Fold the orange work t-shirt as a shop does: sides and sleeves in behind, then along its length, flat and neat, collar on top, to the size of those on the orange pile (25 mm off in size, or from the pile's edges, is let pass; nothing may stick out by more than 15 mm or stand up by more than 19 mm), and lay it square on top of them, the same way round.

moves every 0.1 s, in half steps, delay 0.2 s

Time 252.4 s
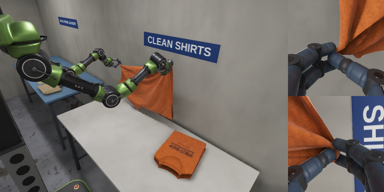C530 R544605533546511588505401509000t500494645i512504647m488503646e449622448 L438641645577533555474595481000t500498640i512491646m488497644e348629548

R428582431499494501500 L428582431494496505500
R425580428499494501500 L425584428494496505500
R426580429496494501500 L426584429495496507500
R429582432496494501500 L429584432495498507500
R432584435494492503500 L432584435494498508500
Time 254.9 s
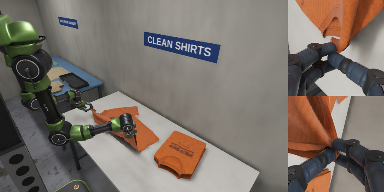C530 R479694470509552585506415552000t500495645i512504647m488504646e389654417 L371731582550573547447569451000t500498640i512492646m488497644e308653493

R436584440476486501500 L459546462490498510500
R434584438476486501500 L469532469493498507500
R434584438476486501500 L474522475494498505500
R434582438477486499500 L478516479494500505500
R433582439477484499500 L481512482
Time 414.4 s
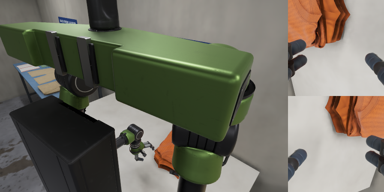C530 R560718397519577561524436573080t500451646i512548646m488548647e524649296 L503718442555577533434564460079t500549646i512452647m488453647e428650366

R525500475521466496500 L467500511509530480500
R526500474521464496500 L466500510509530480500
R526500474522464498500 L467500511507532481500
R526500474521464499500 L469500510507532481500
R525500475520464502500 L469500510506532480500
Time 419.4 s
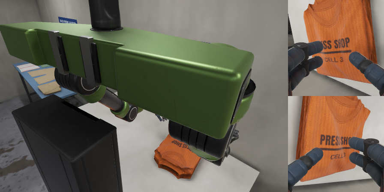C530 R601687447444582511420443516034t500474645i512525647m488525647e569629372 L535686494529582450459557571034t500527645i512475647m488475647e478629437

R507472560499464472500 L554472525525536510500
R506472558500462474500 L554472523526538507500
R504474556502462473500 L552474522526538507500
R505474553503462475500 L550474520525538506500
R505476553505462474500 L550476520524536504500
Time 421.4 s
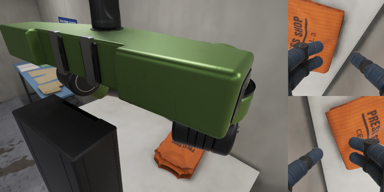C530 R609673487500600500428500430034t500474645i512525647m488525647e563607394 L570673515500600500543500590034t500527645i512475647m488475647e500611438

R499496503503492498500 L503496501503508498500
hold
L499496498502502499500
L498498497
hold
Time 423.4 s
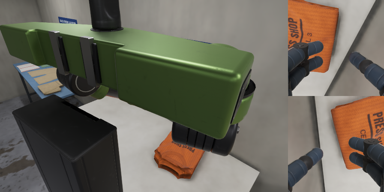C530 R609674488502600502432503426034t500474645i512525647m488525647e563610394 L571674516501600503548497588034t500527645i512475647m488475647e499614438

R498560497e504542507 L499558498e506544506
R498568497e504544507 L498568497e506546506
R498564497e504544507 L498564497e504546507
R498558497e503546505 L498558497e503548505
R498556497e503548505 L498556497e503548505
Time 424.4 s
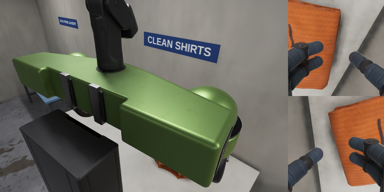C530 R609698488502600502432503426034t500474645i512525647m488525647e563632394 L571698516501600503548497588034t500527645i512475647m488475647e499636438

R497558495e503550505 L498560497e503550505
R497558495e503550505 L496558498e503550505
R497556495e503550505 L496556498e503550505
R498554497e503550505 L496554498e503550505
R498556497e503550505 L498556497e503550505
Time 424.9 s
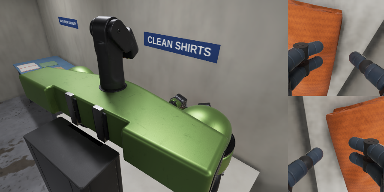C530 R609711488502600502432503426034t500474645i512525647m488525647e563644394 L571710516501600503548497588034t500527645i512475647m488475647e499648438

R500552496e502552503 L498552497e503552505
R500544496e502552503 L498544497e502552503
R500530496e502538503 L498530497e502538503
R498516497 L498516497
hold
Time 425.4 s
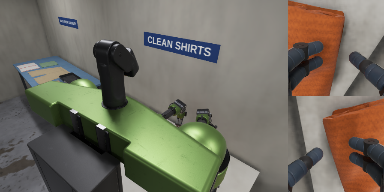C530 R609721488502600502432503426034t500474645i512525647m488525647e563657394 L571721516501600503548497588034t500527645i512475647m488475647e499661438

hold
hold
hold
R502500499 L499500498
R503498501
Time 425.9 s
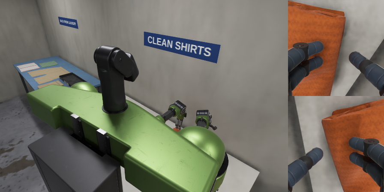C530 R609722488502600502432503426034t500474645i512525647m488525647e563657394 L571722516501600503548497588034t500527645i512475647m488475647e499662438

R503498501 L499498498
hold
hold
hold
hold
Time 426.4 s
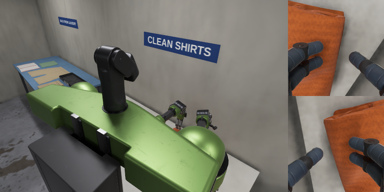C530 R610722489502600502432503426034t500474645i512525647m488525647e564656395 L571722516501600503548497588034t500527645i512475647m488475647e499661438

R498502497 L498502497
R498516497e502510503 L498516497e503508505
R498534497e502530503 L498534497e503528505
R497552495e502546503 L498552497e503544505
R498556497e502548503 L499558498e503548505
R498554497e502550503 L499554498e503548505
R500540496e502538503 L498540497e503538505
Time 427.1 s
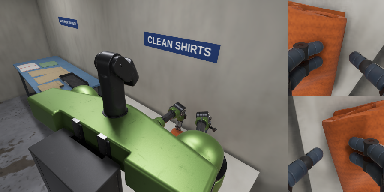C530 R610728489502600502432503426034t500474645i512525647m488525647e564663395 L571728516501600503548497588034t500527645i512475647m488475647e500668438

L498522497
hold
hold
hold
Rm500502501 Lm500499500
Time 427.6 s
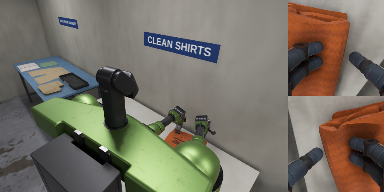C530 R610733489502600502432503426034t500474645i512525646m488524646e564668395 L571733516502600503548497588034t500527645i512475646m488475646e500673438

Rt500504500i500496500m500496500 Lt500495500i500504500m500504500
hold
R497508495t500504500i500496500 L495508496t500495500
Rt500504500i500496500m500496500 Lt500495500i500504500m500504500
Rt500504500 Lt500495500i500504500m500504500
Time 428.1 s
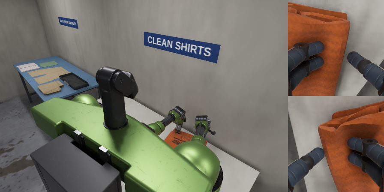C530 R610733489502600502432503426028t500477645i512523646m488522646e564668395 L571733516501600503548497588028t500522645i512477646m488477646e500673439

Rt500504500i500496500 Lt500495500
R501508497t500504500m500496500 Lt500495500i500504501m500504501
Rt500504500i500496500 L500508500t500495500
Rt500504500i500496500 Lt500495500i500504500m500504500
Rt500504500i500501500m500501500 Lt500495500i500506500m500506500
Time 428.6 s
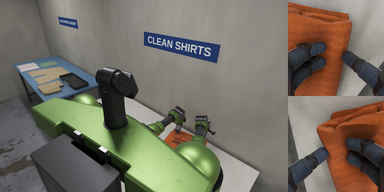C530 R609733489502600502432503426021t500482645i512520646m488520646e564668395 L571733515501600502548497588018t500515645i512479647m488481647e500673438

Rt500505500i500501500 Lt500495500
Rt500505500 Lt500495500i500506500m500505500
Rt500505500m500501501 Lt500494500i500501500m500506500
Rt500505500m500501501 Lt500494499m500507499
Rt500505500i500500501 Lt500494499m500502499
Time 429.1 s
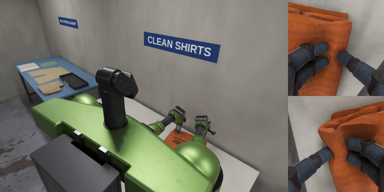C530 R609733489502600502432503426017t500488646i512521646m488521646e564668395 L571733515501600503548497588008t500509646i512483647m488484647e500673438

Rt500506499 Lt500497498i500504499m500504498
Rt500506499 Lt500488493i500512496m500512495
Rt500506499 Lt500480487i500520492m500520492
Rt500506500i500499500 Lt500477485i500521491m500521491
Rt500502499i500497499m500498500
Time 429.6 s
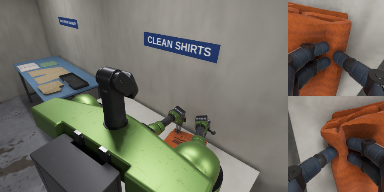C530 R610733489502600502432503426012t500493646i512522647m488522646e564668395 L571733516501600503548497588000t500502643i512487646m488488646e500673438

Rt500512493i500488496m500489497 Lt500481488i500511495
Rt500521487i500480493m500481494
Rt500524484i500477492m500478492
Rt500520487
R499506494 L495506496
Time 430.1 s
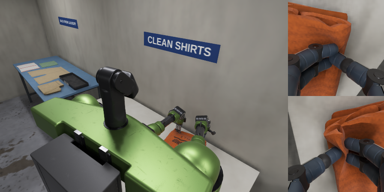C530 R609733489502600502432503426000t500501642i512518646m488518645e564668395 L571734516502600503548497588000t500500642i512494643m488488646e500673438

hold
L496506493
R499506494
L496506493
R497508492
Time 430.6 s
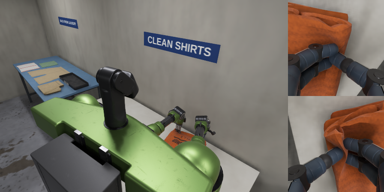C530 R609733489502600502432503426000t500501642i512517646m488518645e564669395 L571734515502600503548497588000t500500642i512494643m488489646e499674438

L496506493
R497506492
R497506492 L496506493
hold
hold
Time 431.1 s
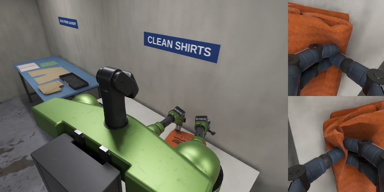C530 R609734489502600502432503426000t500501642i512517646m488517645e563670394 L571734515502600503548497588000t500500642i512494643m488489646e499675438

hold
hold
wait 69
L495498496498500501500t500484490i500508496m500518492
L493492497497500502500t500499497i500498500m500506497
L493486500495500503500t500519502i500485503m500492500
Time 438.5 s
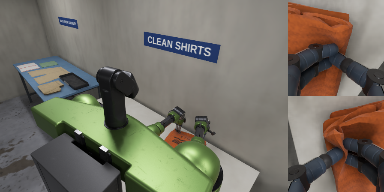C530 R609734488502600502432503426000t500501642i512517646m488517645e563670394 L571733515502600503548497588000t500500642i512494643m488489646e499675437

L494484501495500503500t500525504i500480504m500485501
L496482500495500503500t500526504i500483503m500482502
L497484499t500514502m500489501
L497486499495500503500m500496500
L497490499495500503500t500501500
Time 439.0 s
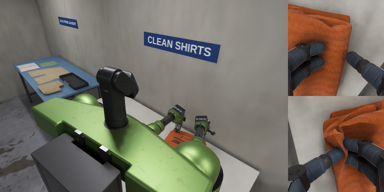C530 R609734488502600502432503426000t500501642i512517646m488517645e563670394 L570731515500600499548501588034t500526646i512475647m488474646e500673439

L498490501495500503500
L498492501495500503500
L498492501495500503500
L498496501493500504500
L500500500
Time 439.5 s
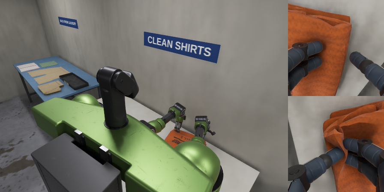C530 R609734488502600502432503426000t500501642i512517646m488517645e563670394 L570729515497600496548505588036t500527646i512474647m488474646e501669441

L500504500
L499512498
L499516498
L498520497
L498520497
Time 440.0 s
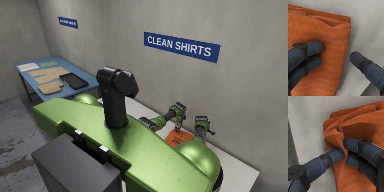C530 R609734488502600502432503426000t500501642i512517646m488517645e563670394 L570731516496600494548508588036t500527646i512474647m488474646e502665443

L498516497
L498512497
L498508497498500501500
Lm500501501
hold
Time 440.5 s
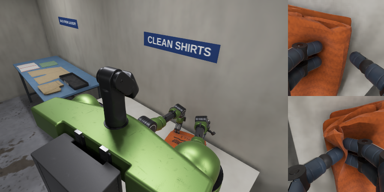C530 R609733488502600502432503426000t500501642i512517646m488517645e563670394 L570734516496600493548508588036t500527646i512474646m488474646e503663443

hold
hold
hold
Lm500501500
L497504495502500499500
hold
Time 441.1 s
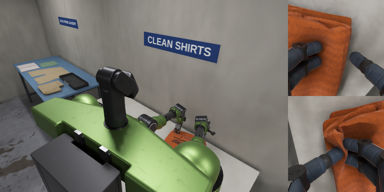C530 R609734488502600502432503426000t500501642i512517646m488517645e563670394 L570734516496600492548509587036t500527646i512474646m488474647e504661444

hold
Lm500501500
Li500501501
hold
L496504498
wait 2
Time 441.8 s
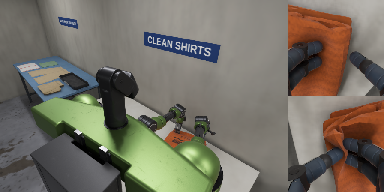C530 R609734488502600502432503426000t500501642i512517646m488517645e563670394 L570734516496600493548508587036t500527646i512474647m488474647e503663444

hold
hold
hold
hold
Li500500499
hold
hold
hold
Li500501500
hold
hold
Li500501501
hold
hold
hold
hold
hold
hold
hold
hold
hold
Li500501500
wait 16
Li500500499
hold
hold
hold
hold
Li500501501
hold
hold
Lt500499500m500502500
L496504493t500495500i500505500m500505500
L495504492
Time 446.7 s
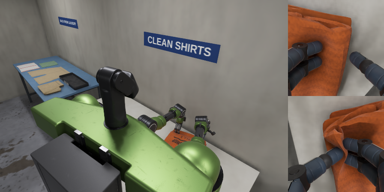C530 R609734488502600502432503426000t500501642i512517646m488516645e563670394 L570734516496600493548508587036t500527646i512474647m488474647e503662444

L494504490t500495500i500505500m500505500
L494504490t500495500i500505500m500505500
L494504490t500495500i500505500m500505500
L493504488t500494500i500505500m500505500
L493504488t500494500i500505500m500505500
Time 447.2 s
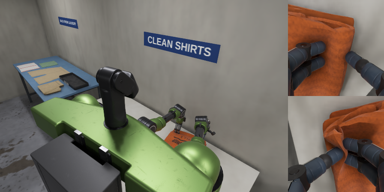C530 R609734488502600502432503426000t500501642i512517646m488516645e563670394 L569734515496600493548508587023t500520646i512479647m488479647e502666442

L493506488t500494499i500505500m500505500
L493506488t500494499i500505500m500505500
L493506488t500494500i500505500m500505500
L493506488i500505500m500505500
L493506488t500495500i500505500m500505500
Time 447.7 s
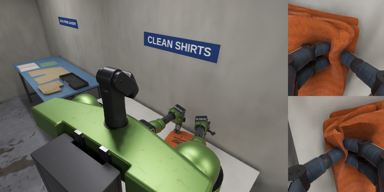C530 R609734488502600502432503426000t500501642i512517646m488516645e563670394 L569733513496600493548508587010t500513646i512485647m488485647e501670441

Lt500493499i500505500m500505500
Lt500498499i500505500m500505500
Li500506500m500505500
Li500506500m500506500
Li500507499m500506499
Li500505499m500507499
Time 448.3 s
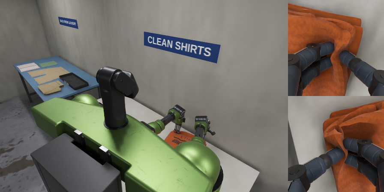C530 R609734488502600502432503426000t500501642i512517646m488516645e563670394 L568733512496600493548508587006t500514647i512491648m488491648e500672440

Li500503499m500503499
Lt500486494i500510496m500509496
Lt500476488i500518491m500517491
Lt500470483i500522488m500522488
Lt500472484
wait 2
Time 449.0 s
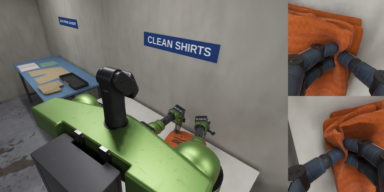C530 R609734488502600502432503426000t500501642i512517646m488516645e563670394 L568733512496600493548508587000t500510644i512495646m488494646e500672440

Lt500475486
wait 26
R500504496 L496504498
R500500496502500499500 L496500498502500499500
R500494496 L496494498503500498500
R499486494502500496500 L496486498505500497500
R500478496502500496500 L497478499507500496500
R500472496502500496500 L498472501508500495500m500520489
R501468497505500497500 L499468503510500494500
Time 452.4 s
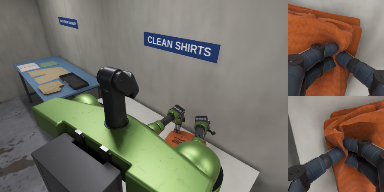C530 R609732488503600503432504426000t500501642i512517646m488516645e563673393 L568732513498600496548505588000t500509644i512495646m488494646e499675438

R501466497505500497500 L500466504511500495500
R502466499504500495500 L501466506511500495500
R502466503504500495500 L504466507510500496500
R503468505504500495500 L505470508508500495500
R504470507506500494500 L507470507508500495500
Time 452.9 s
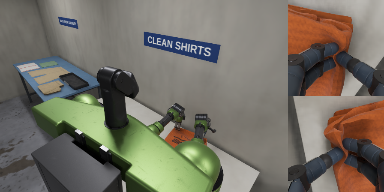C530 R609726488506600506433508427000t500501642i512516646m488516645e562675391 L569726514501600503548497588000t500509644i512495646m488494646e497678436

R504470507 L507472507508500495500
R504474507505500497500 L507474507507500496500
R503480505503500498500 L504480507505500497500
R504486502503500498500 L503484505
hold
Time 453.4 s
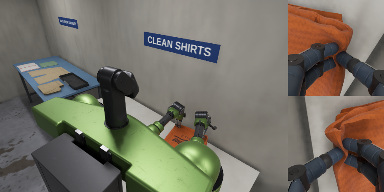C530 R611720490509599509433512427000t500501642i512516646m488516645e562674392 L570720516505600508548491587000t500509644i512495646m488494646e497678436

L500494500502500499500
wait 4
R499498498
R500498500 L499500498
hold
hold
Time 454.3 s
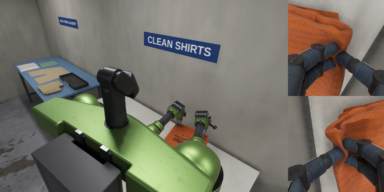C530 R611720491509599510433513427000t500501642i512516646m488516645e562674392 L571720517505599509548490587000t500509644i512495646m488494646e497678436

L499498498
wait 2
R497494495 L498494497
R496490493 L497488495
R492480491502500499500 L494480490
R490472487 L492472486502500499500
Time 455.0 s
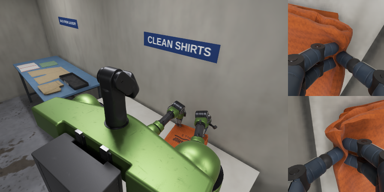C530 R611719491509599510433513427000t500501642i512516646m488516645e562674392 L571719517505599509548490587000t500509644i512495646m488494646e497678436

R488464484 L488464484
R488460481502500499500 L487460482504500500500
R488458481 L487458482
R488458481502500499500 L488458481
R488458481501500497500 L488458481502500499500
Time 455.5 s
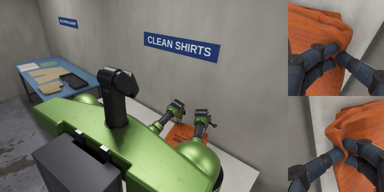C530 R609713488510599511433515427000t500501642i512516646m488516645e560677390 L569713514506599510548488587000t500509644i512495646m488494646e496680434

R488458481 L488456481
R488460481501500497500 L487458482502500499500
R489462483502500499500 L488462484
R492470486 L490470487502500499500
R494478490 L494480490
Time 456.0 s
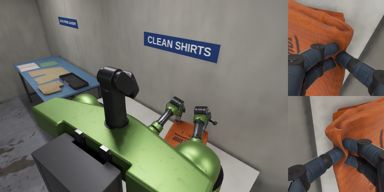C530 R607705485511599512433517427000t500501642i512516646m488516645e559680388 L566705511506599512548487587000t500509644i512495646m488494646e495682433

L496488493
R497494495
hold
hold
hold
hold
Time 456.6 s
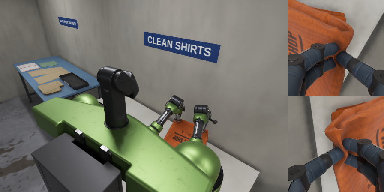C530 R606702484511599512433517427000t500501642i512516646m488516645e559680388 L566702510507599512548486587000t500509644i512495646m488494646e495683433

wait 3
R500500500 L500500500
R501502502 L500502500
R502508503 L502508503
R506516506 L504516507
R508524509 L506524510
R510530513 L508530514
R511534514 L510534513
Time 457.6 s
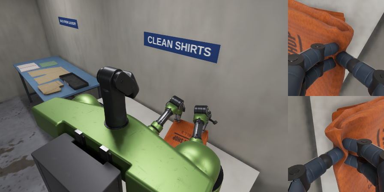C530 R607705485511599512433517427000t500501642i512516646m488516645e559679388 L567705511507599512548486587000t500509644i512495646m488494646e495682433

R511536514502500499500 L511536514
R510536513 L511536514
R508536514 L511536514
R508536514 L510536513
R508536514 L508536514
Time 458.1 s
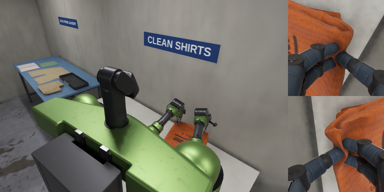C530 R609712488512599512433517427000t500501642i512516646m488516645e560678389 L569712514506599512548487587000t500509644i512495646m488494646e496681434

R510538513 L508538514
R510538513 L508538514
R509538511502500499500 L509538511502500499500
R506536510 L509536511
R505532508503500498500 L506532510503500498500
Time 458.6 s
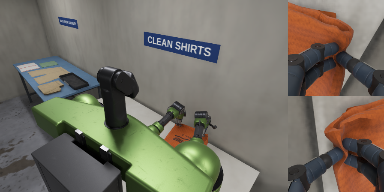C530 R612720492512599513433517427000t500501642i512516646m488516645e561675391 L571720518507599512548486587000t500509644i512495646m488494646e497679436

R504526507 L505526508
R504518502 L503520505
R503512501 L501512502
L500506500502500499500
hold
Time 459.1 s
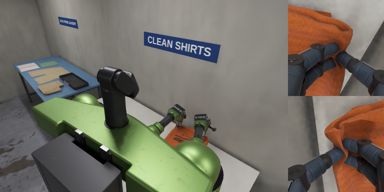C530 R613726493512598514434519428000t500501642i512516646m488516645e562674392 L573726520507599513548485587000t500509644i512495646m488494646e498677436

hold
hold
L499500498t500477487i500519490m500519490
Lt500495499i500501500m500501500
L500502500t500535508i500463507m500463507
Lt500557504i500440503m500440503
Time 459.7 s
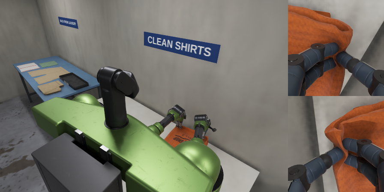C530 R613726494512598514434519428000t500501642i512516646m488516645e562673392 L573727520508599514547484587000t500509644i512495646m488494646e498678436

L500502500t500559499i500446500
L500500500t500539493i500460493m500461493
L500494500t500518495
L500488500
L497476499497498499500
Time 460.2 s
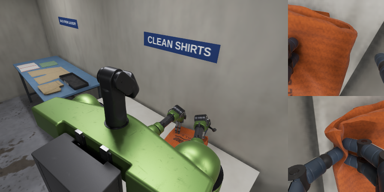C530 R613727494512598514434519428000t500501642i512516646m488516645e562673392 L573727520508599514547484587121t500571647i512433649m488433649e498677437

L494464501495498496500
L489458505492498495500
L479460508490496492500
L461466513487494491500
L441472515485494488500
